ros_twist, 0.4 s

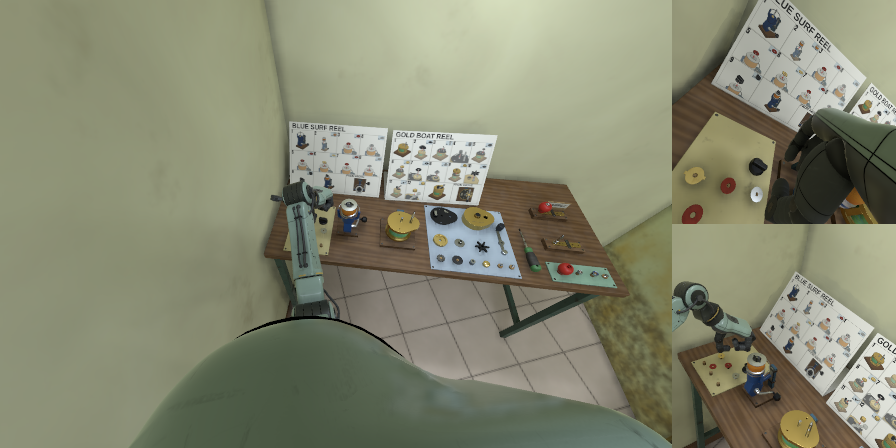R 704 -152 127, -3 -6 -100, 77 -64 2, 16, tips 23 31 128, 23 81 130, 8 52 89, -13 48 80. Camera 100 -23 884, 57 -19 -80, -31 -95 0

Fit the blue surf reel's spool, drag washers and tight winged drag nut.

twist: {linear: {x: 0.032, y: 0.075, z: -0.135}, angular: {x: 0.09, y: -0.08, z: 0.20}}
gripper: {position: 0.016}
thumb: {thumb_x: 0.000, thumb_y: 0.000, thumb_z: 0.000}
index: {index_x: 0.000, index_y: 0.000, index_z: 0.000}
middle: {middle_x: 0.000, middle_y: 0.000, middle_z: 0.000}
ring: {ring_x: 0.000, ring_y: 0.000, ring_z: 0.000}
